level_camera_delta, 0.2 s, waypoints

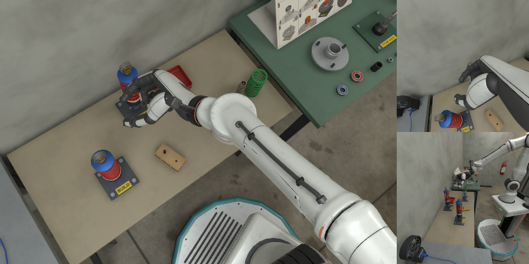R -106 735 301, -75 63 -19, -11 17 98, 24, tips 22 35 176, 31 99 179, 1 62 105, -15 57 94, -31 56 84. Camera 1092, 8 94 32, 100 -9 0

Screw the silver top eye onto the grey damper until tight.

done
